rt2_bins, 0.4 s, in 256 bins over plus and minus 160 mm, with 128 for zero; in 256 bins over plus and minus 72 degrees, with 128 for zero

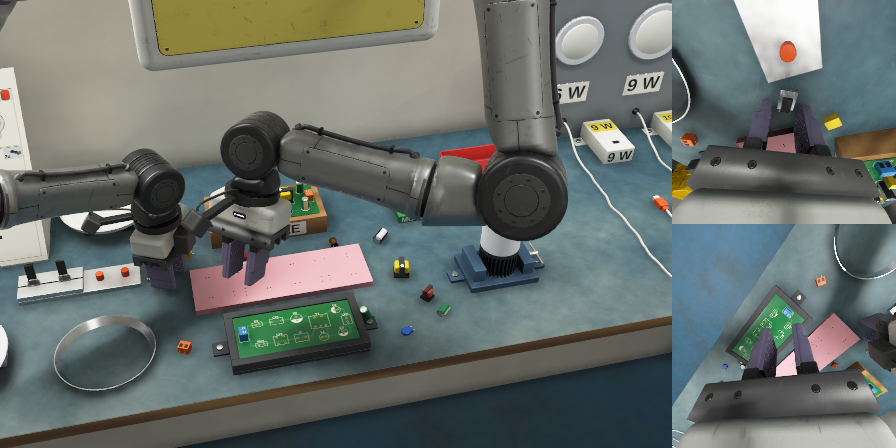R -2 64 959, -23 20 -95, 63 78 0, 23. L 148 168 839, 0 -1 -100, 89 -45 0, 30. Base. Camera -817 129 1703, 75 -17 -64, -23 -97 0

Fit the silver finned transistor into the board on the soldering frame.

0 128 128 128 128 128 128 193 128 128 125 128 128 128 254 128 128 128
